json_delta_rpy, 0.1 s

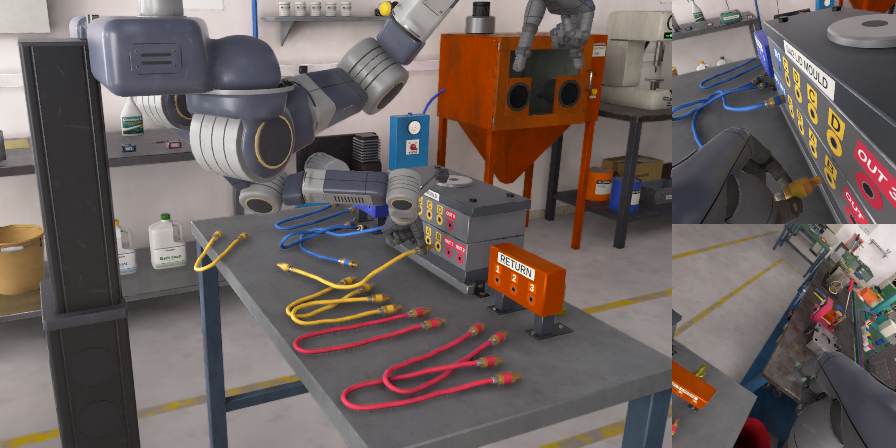R 578 -191 1372, 0 0 -100, 100 0 0, 72, tips 15 -12 123, 15 106 124, 6 43 74, -10 40 66, -21 39 60. L 618 225 930, 47 0 -88, -1 -100 0, 4, tips 17 -33 125, 16 -59 126, 7 -45 63, -10 -43 56, -22 -42 51. Base. Camera -147 -992 1445, 40 87 -31, 91 -42 0

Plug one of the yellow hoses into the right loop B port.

{"left": {"grip": 0.00, "thumb": {"thumb_x": -0.9, "thumb_y": 5.6, "thumb_z": 2.1}, "index": {"index_x": -1.2, "index_y": -4.7, "index_z": 2.8}}}
